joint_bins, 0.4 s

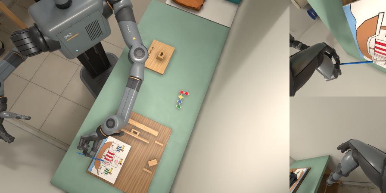R joints -48 6 64 134 -99 52 -140, 283 -505 911, 82 29 -49, 33 -94 -1, 96, tips 17 -13 122, 29 106 123, 6 107 125, -18 107 121. L joints 73 2 -76 47 -31 34 -15, 567 -348 863, 51 -86 -7, 78 43 45, 0, tips 17 -38 107, 24 -50 109, 6 -44 69, -13 -41 61. Torso joints 508. Camera 675 -83 1654, -19 17 -97, 63 78 1

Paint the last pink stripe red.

128 128 128 128 128 128 128 255 128 128 128 128 128 128 128 128 128 128 128 128 125 125 128 125 128 128 124 1 128 128 128 128 128 128 128 128 128 128 128 128 128
